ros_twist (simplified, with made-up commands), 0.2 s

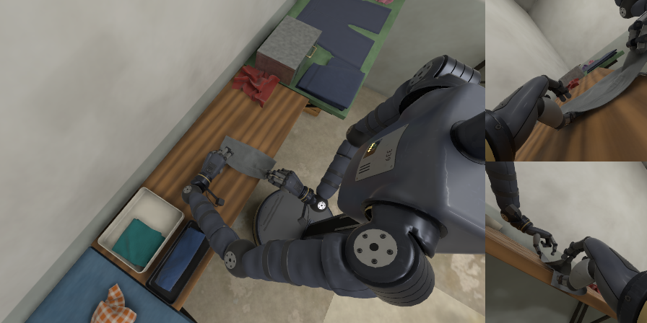R 305 26 28, 90 1 -44, 44 1 90, 32, tips 15 23 124, 24 70 125, 6 71 125, -10 40 66, -21 39 59. L 499 46 35, 0 -72 -69, 0 69 -72, 30, tips 15 -24 124, 24 -69 125, 6 -70 125, -10 -40 66, -22 -39 60. Base. Camera 305 348 876, 15 -35 -92, -85 -52 7

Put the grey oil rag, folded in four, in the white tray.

right_twist: {linear: {x: -0.040, y: 0.003, z: 0.013}, angular: {x: 0.00, y: 0.00, z: 0.11}}
right_gripper: {position: 0.040}
right_thumb: {thumb_x: 0.000, thumb_y: -0.015, thumb_z: 0.000}
right_index: {index_x: 0.000, index_y: 0.014, index_z: 0.000}
right_middle: {middle_x: 0.000, middle_y: 0.017, middle_z: 0.000}
right_ring: {ring_x: 0.000, ring_y: 0.000, ring_z: 0.000}
right_little: {little_x: 0.000, little_y: 0.000, little_z: 0.000}
left_twist: {linear: {x: -0.005, y: 0.045, z: 0.031}, angular: {x: -0.02, y: -0.01, z: 0.11}}
left_gripper: {position: 0.035}
left_thumb: {thumb_x: 0.000, thumb_y: 0.007, thumb_z: 0.000}
left_index: {index_x: 0.000, index_y: -0.012, index_z: 0.000}
left_middle: {middle_x: 0.000, middle_y: -0.008, middle_z: 0.000}
left_ring: {ring_x: 0.000, ring_y: 0.000, ring_z: 0.000}
left_little: {little_x: 0.000, little_y: 0.000, little_z: 0.000}
cmd_vel: {linear: {x: 0.000, y: 0.000}, angular: {z: 0.00}}
